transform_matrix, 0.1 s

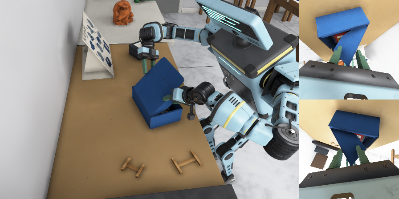R 536 -181 151, 22 70 -68, -89 -14 -43, 44. L 532 62 151, 25 -70 -67, 87 -14 47, 44. Base. Camera 941 747 841, -31 -69 -66, -92 38 3
right matrix: 0.394 -0.891 0.223 0.536 -0.703 -0.136 0.698 -0.181 -0.592 -0.432 -0.681 0.151; gripper: 0.044
left matrix: 0.426 0.869 0.251 0.532 0.700 -0.142 -0.700 0.062 -0.572 0.474 -0.669 0.151; gripper: 0.044
base: 0.000 0.000 0.000

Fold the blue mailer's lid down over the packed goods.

right matrix: 0.154 -0.979 0.135 0.560 -0.695 -0.010 0.719 -0.201 -0.702 -0.204 -0.682 0.162; gripper: 0.066
left matrix: 0.425 0.870 0.250 0.532 0.700 -0.141 -0.700 0.061 -0.573 0.473 -0.669 0.151
